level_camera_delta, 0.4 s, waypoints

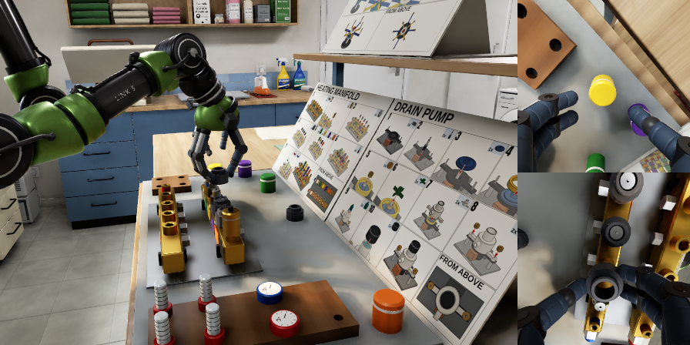R -86 243 795, -2 100 -2, -87 -3 -50, 29, tips 0 -24 145, 12 22 147, -12 23 146. L -130 270 1116, 0 100 0, 58 0 82, 54, tips 0 36 145, 12 -35 146, -12 -35 146. Base. Camera 377, -1 30 95, 100 2 0

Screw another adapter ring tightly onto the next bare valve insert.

R494502503500496501485t500510497i500491498m500493498 L500500500500500500501t500500500i500500500m500500500 B500500500
